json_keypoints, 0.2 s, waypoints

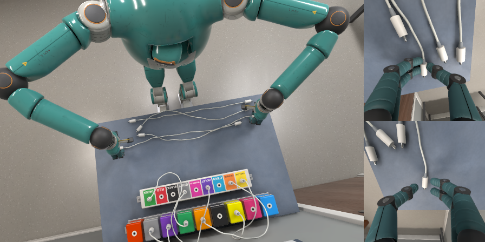R 430 -289 49, -3 -3 -100, 100 1 -3, 24, tips 0 -21 145, 12 20 147, -12 20 147. L 397 327 17, -2 3 -100, -95 31 3, 7, tips 0 12 145, 12 -11 146, -12 -13 146. Base. Camera 618 -48 992, -26 5 -97, 18 98 0
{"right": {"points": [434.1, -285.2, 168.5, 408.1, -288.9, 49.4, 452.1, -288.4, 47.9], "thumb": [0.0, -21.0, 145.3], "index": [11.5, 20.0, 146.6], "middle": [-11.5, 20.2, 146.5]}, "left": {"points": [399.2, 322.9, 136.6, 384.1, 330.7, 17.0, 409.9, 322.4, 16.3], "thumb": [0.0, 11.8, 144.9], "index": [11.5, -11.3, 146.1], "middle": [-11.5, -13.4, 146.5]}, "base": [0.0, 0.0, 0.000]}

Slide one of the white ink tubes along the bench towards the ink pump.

{"right": {"points": [434.3, -285.1, 168.7, 408.1, -288.8, 49.6, 452.3, -288.3, 48.1], "thumb": [0.0, -21.3, 145.2], "index": [11.5, 19.9, 146.5], "middle": [-11.5, 20.6, 146.2]}, "left": {"points": [398.5, 323.2, 134.6, 386.3, 330.2, 15.0, 405.3, 324.0, 14.4], "thumb": [0.0, -5.6, 136.6], "index": [11.5, 0.6, 140.2], "middle": [-11.5, 1.1, 140.9]}, "base": [-0.2, -0.1, 0.000]}
